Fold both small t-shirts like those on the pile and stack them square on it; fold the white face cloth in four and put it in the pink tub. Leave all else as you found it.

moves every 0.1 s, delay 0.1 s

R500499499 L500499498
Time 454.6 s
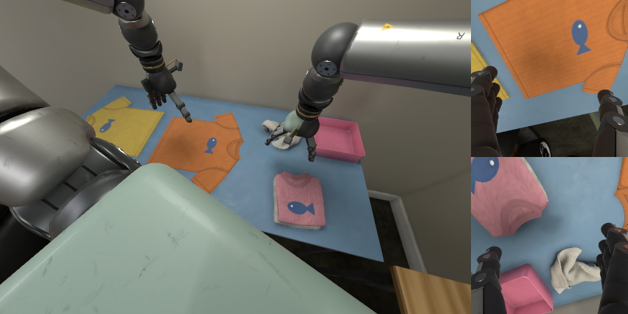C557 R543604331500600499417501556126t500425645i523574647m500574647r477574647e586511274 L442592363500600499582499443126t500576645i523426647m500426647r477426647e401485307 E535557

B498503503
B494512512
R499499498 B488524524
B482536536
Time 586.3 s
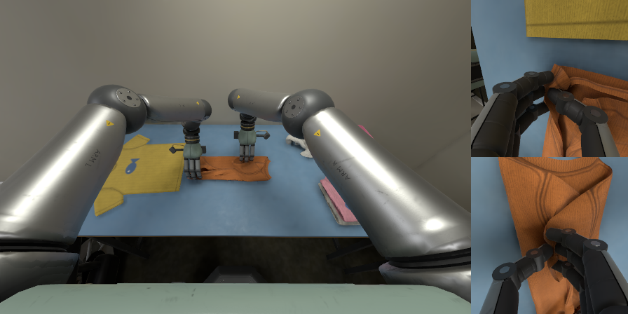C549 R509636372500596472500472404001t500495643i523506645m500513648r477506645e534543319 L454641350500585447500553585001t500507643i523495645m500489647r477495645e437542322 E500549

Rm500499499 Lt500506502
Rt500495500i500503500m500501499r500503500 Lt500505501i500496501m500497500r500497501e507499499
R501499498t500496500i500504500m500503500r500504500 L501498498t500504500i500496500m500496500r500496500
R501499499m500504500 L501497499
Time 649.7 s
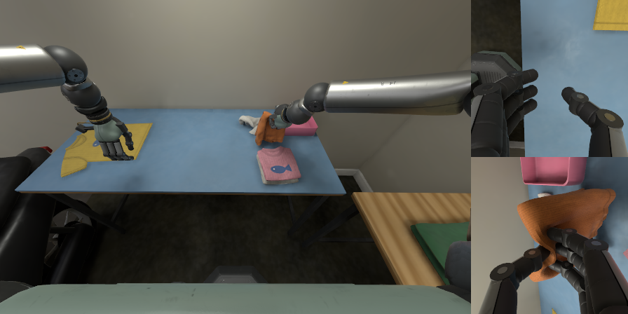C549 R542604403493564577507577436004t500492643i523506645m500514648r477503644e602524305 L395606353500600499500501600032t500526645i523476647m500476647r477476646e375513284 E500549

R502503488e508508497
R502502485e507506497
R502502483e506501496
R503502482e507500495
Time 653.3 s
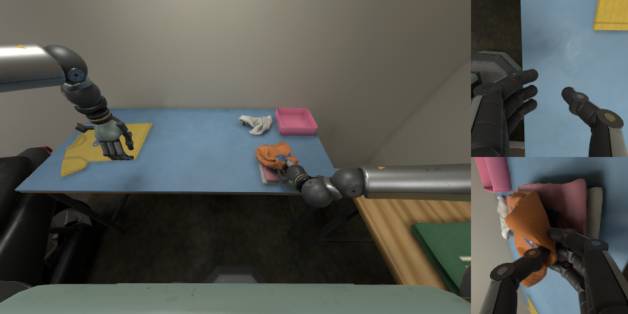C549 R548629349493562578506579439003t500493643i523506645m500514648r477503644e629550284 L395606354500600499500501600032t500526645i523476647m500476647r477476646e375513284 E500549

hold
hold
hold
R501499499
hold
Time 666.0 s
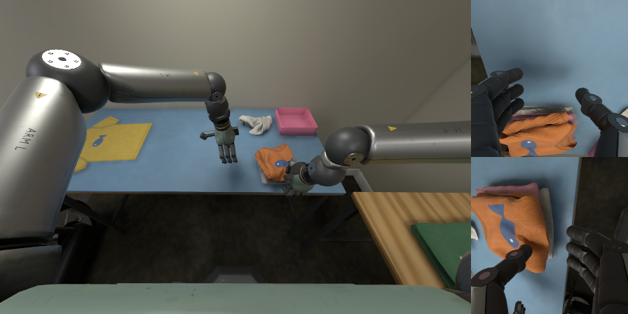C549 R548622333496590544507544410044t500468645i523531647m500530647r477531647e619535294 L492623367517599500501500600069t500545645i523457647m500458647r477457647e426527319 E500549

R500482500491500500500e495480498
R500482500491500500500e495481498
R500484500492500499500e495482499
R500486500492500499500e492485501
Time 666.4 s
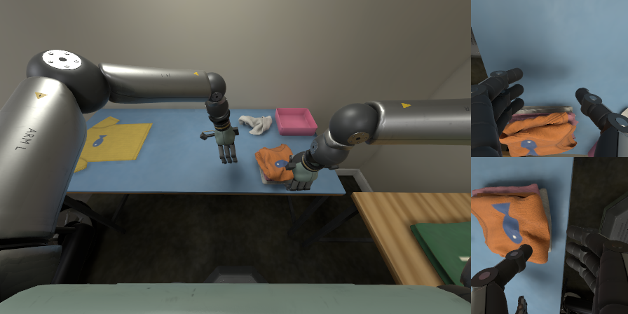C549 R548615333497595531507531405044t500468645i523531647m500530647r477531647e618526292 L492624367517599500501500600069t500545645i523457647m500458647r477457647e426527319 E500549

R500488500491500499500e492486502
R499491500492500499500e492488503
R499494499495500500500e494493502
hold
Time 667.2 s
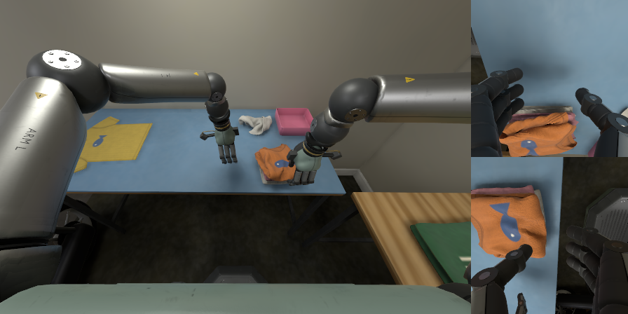C549 R549610333498598517508517402044t500468645i523531647m500530647r477531647e615518292 L492624367517599500501500600069t500545645i523457647m500458647r477457647e426527319 E500549

B505513500
L498500499 B508521500
B511528500
R497499500500500499500 B514534499
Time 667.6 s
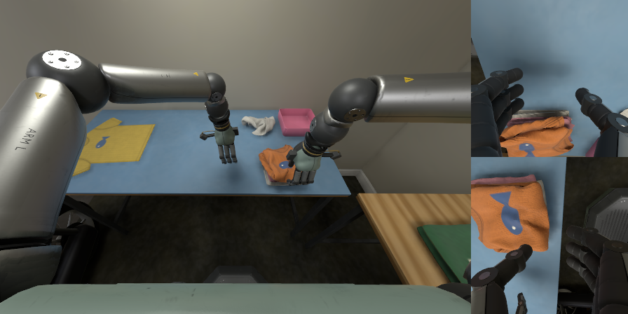C549 R548610333498598518508518402044t500468645i523531647m500530647r477531647e615518292 L492624367517599500501500600069t500545645i523457647m500458647r477457647e427527319 E500549

B516539499
B518545500
B519549500
B521554499
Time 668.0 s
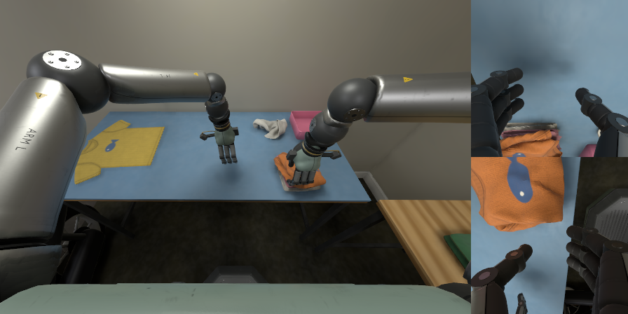C549 R548610333498598517508517402044t500468645i523531647m500530647r477531647e616518292 L492624367517599500501500600069t500545645i523457647m500458647r477457647e428527318 E500549

B523558499
B524562500
B525563500
B525565499
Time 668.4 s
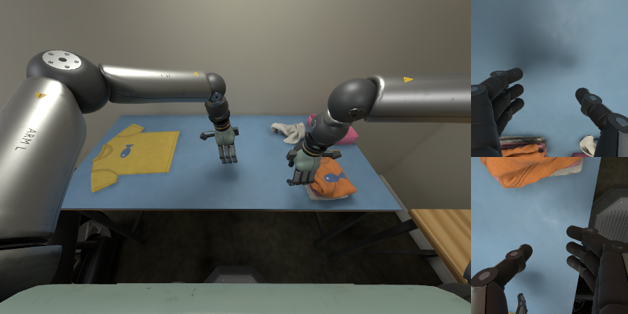C549 R549610333499598517508517402044t500468645i523531647m500530647r477531647e618518291 L492624367517599500501500600069t500545645i523457647m500458647r477457647e429527318 E500549

B525565499
B526566499
B526565499
B525563500
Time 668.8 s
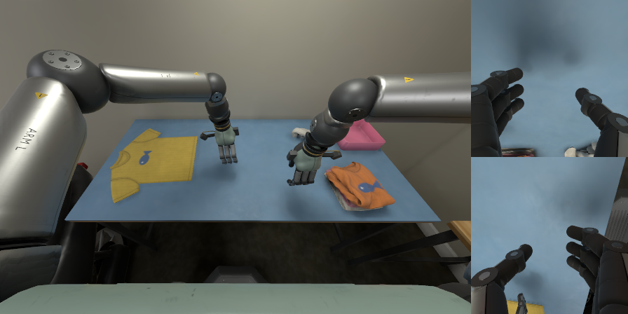C549 R549610333499598517508518402044t500468645i523531647m500530647r477531647e618518291 L493624367517599500501500600069t500545645i523457647m500458647r477457647e430527318 E500549

B524561500
B523560499
B521555499
B520551500
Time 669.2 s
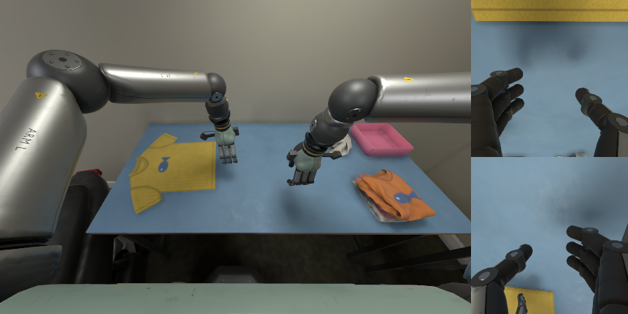C549 R549610332499598517508517402044t500468645i523531647m500530647r477531647e618518291 L493624367517598500501500600069t500545645i523457647m500458647r477457647e430527318 E500549

B519547500
B517542499
B514535499
B511529500
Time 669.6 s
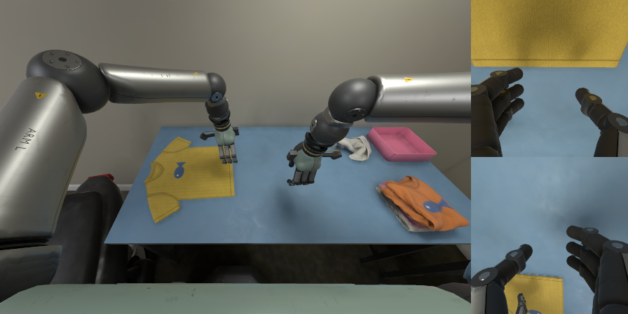C549 R549610332499598517508517402044t500468645i523531647m500530647r477531647e617518291 L493624367517598500501500600069t500545645i523457647m500458647r477457647e429527318 E500549

L501498498500500500500 B509523500
B506516500
B503509500
hold
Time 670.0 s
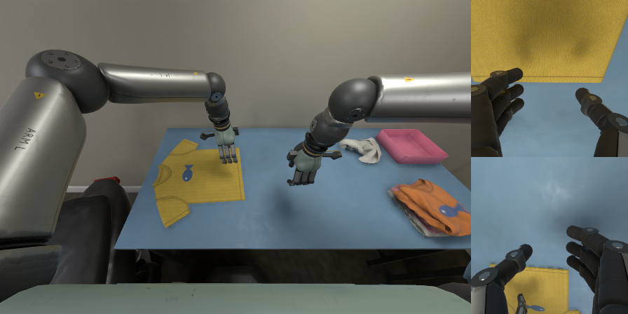C549 R549610332499598517508517402044t500468645i523531647m500530647r477531647e616518292 L493624367518598500501500600069t500545645i523457647m500458647r477457647e427527319 E500549

hold
hold
hold
hold
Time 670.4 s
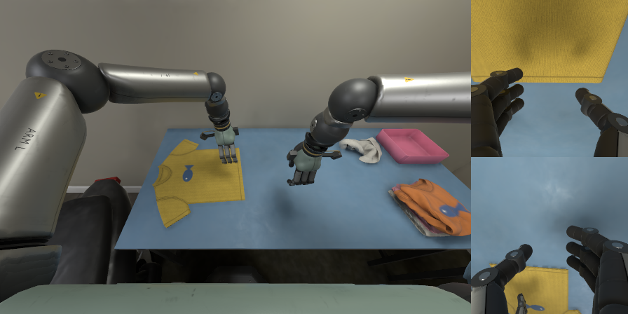C549 R549610333498598517508518402044t500468645i523531647m500530647r477531647e614518293 L492623367517598500501500600069t500545645i523457647m500458647r477457647e426527320 E500549

R494500503499500500500 L492499500500500501500t500499500i500501500m500501500r500501500
R489501507498500500500t500501500i500499500r500499500 L486499500500499502500t500497500
R485502511498500500500 L481499500t500493500i500504500m500504500r500504500
R483503514498500499500 L477499501499499502500t500498500i500503500m500503500r500503500
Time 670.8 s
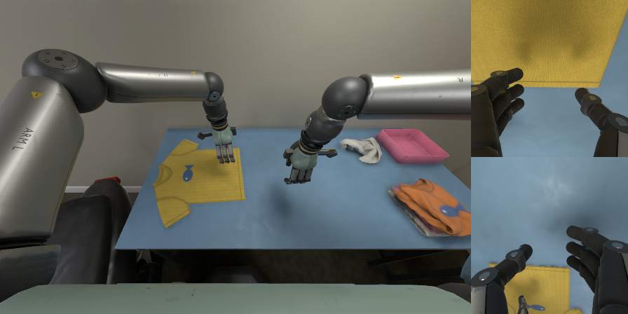C549 R546611335498599515508515401044t500468645i523530647m500530647r477531647e612518295 L489624367515599500500500600068t500543645i523458647m500458647r477458647e425526319 E500549

R480504516498500499500 L472499502t500498500i500502500m500501500r500502500
R478504518498500500500 L470499502500499502500t500494499i500504500m500504500r500504500
R475504521498500500500 L466499501500499502500t500500499i500501500m500501500r500501500
R474505522498500500500 L464499501500499502500t500496500i500502500m500503500r500502500
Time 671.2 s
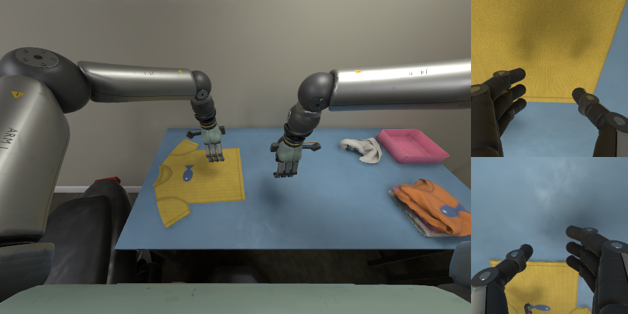C549 R537613343499599512508512401044t500468645i523530647m500530647r477530647e603518303 L477623369513599499499501600060t500539645i523462647m500461647r477462647e419526318 E500549

R473506522498500500500 L462499502499499502500t500499500i500501500m500501500r500501500
R472506524498501500500t500501500i500499500m500499500r500499500e463503519 L461499502499500502500t500497500
R471506524498501500500 L460499502500499502500t500493499i500504499m500504499r500504499
R471506525498500500500 L459499503500499503500t500498500i500503500m500503500r500503500
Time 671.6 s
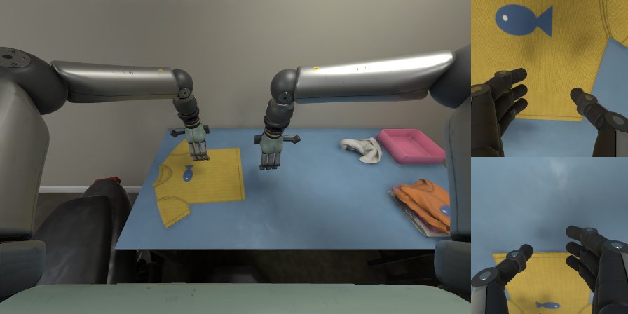C549 R525616353500600508507508401043t500469645i523530647m500530647r477530647e588520311 L460624370510599499498502600057t500537645i523463647m500463647r477463647e410525315 E500549

R471506525498500500500 L459499502t500498500i500501500m500501500r500501500e488497494
R473505524498500500500 L462499502499499502500t500495500i500503500m500503500r500503500
R474505522 L463499502500499502500t500499500e488505496
R474505522499500500500 L464499502500499503500t500498500i500501500m500502500r500501500e488508497
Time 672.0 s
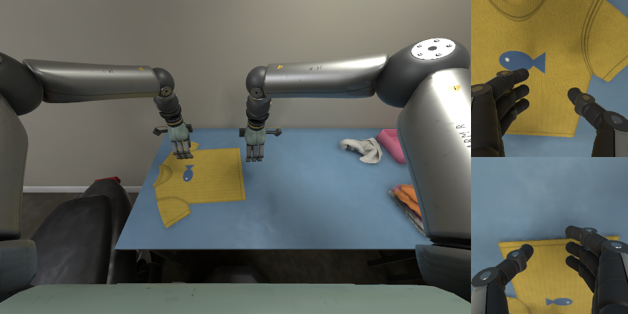C549 R513618364500600504507504400042t500469645i523529647m500529647r477529647e571523317 L442623372507600498496502600049t500533645i523466646m500466647r477466646e404523311 E500549

R476505521498500500500 L467499501t500494499i500504500m500504500r500503500
R478505519498500500500t500501500i500499500m500499500r500499500 L470499502500499502500t500499500i500502500m500503500
R481504517498500500500 L473499501499499503500t500499500i500501500m500501500r500501500
R485503514498500500500 L477498501499499503500t500496500i500502500m500503500r500503500
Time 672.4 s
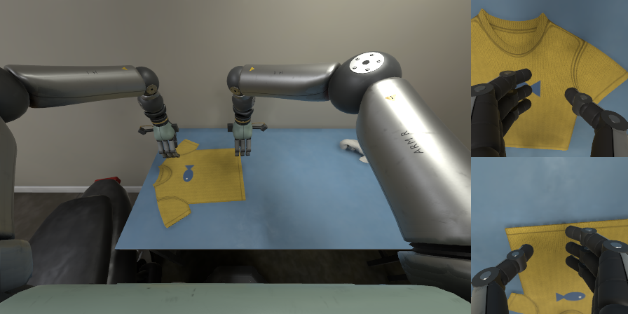C549 R502621374500600500507500400042t500469645i523529647m500529647r477529647e553527320 L428624373504600498495502600043t500530644i523468646m500469647r477468646e398525309 E500549

R488503511498500500500 L482498501500499502500t500500501i500503500
R490502508 L487499500500499502500t500499500i500501500m500501500r500501500
R494500504 L493499499t500494499i500504500m500504500r500503500
Lt500501500i500502500m500501500r500502500
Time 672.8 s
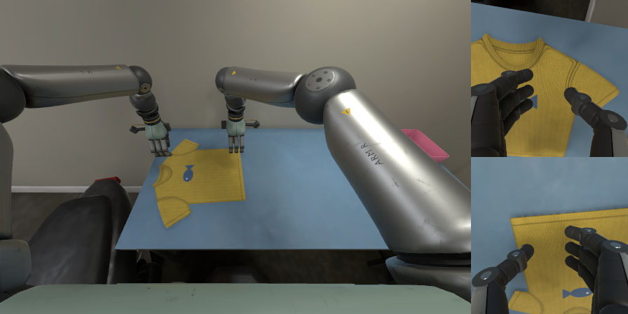C549 R496623378500600497507497400041t500470645i523528647m500529647r477528647e538533319 L420624374501600497494503600040t500529645i523470646m500471647r477470646e397525308 E500549

hold
hold
hold
hold
R502499498 L502499499
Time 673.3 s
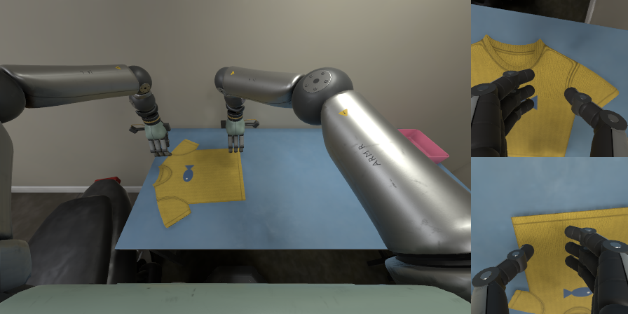C549 R496623379500600497507497400041t500470645i523528647m500529647r477528647e537533319 L420624374501600497493503600039t500529645i523472646m500472646r477472646e397525308 E500549

R503499497 L503499499
hold
hold
R502499498
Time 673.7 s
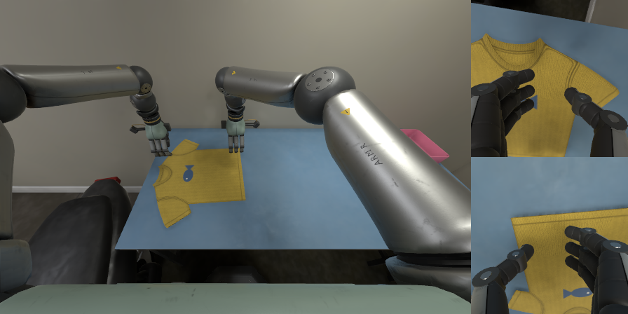C549 R497623379500600498507498400041t500470645i523528647m500529647r477528647e538533319 L420624374501600497493503600039t500529645i523472646m500472646r477472646e397525308 E500549

hold
R501501498 L501500499
R501503498 L501503499
R501506499499501500500 L500506500
R500509499 L500509500
R499512498 L500511500
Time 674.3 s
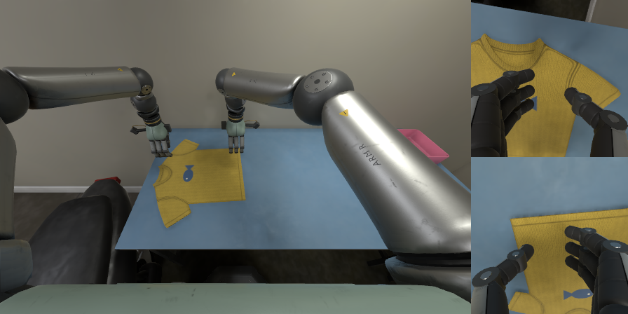C549 R497624379500600497506497400041t500470645i523528647m500529647r477528647e537534319 L420625374501600497493503600039t500529645i523472646m500472646r477472646e397526309 E500549

R500513499 L500512500500500501500
R501514499 L500513500e504515506
R500514498 L500513501e503515505
R500514499 L499514501e504513505
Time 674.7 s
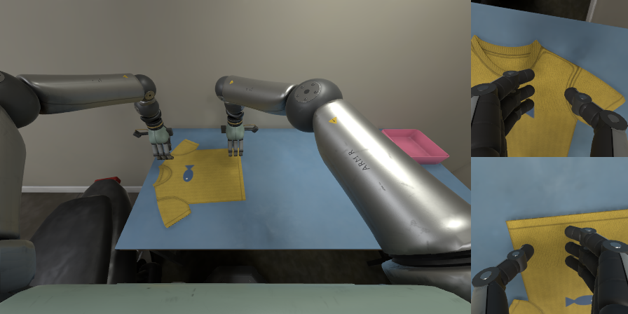C549 R496630379500600496506496400041t500470645i523528647m500529647r477528647e535538319 L420631374500600497493503600039t500529645i523472646m500472646r477472646e398530310 E500549

R500514499 L500514500e505511505
R500513498 L500512500e504511504
R500512498 L500511500
R500510498 L500509500
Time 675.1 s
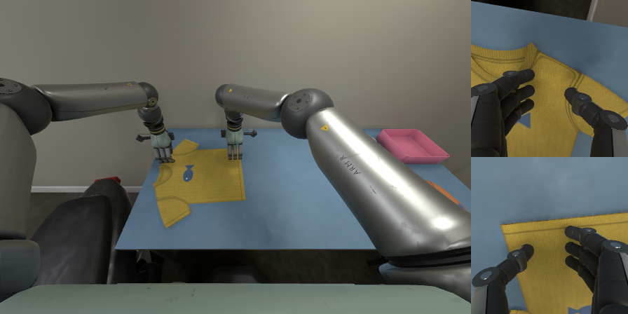C549 R495636379500600496506496400041t500470645i523528647m500529647r477528647e533543319 L419637375500600497493503600039t500529645i523472646m500472646r477472646e398534311 E500549

R500507498 L500507500
R501504498 L501504499
L501501499
hold
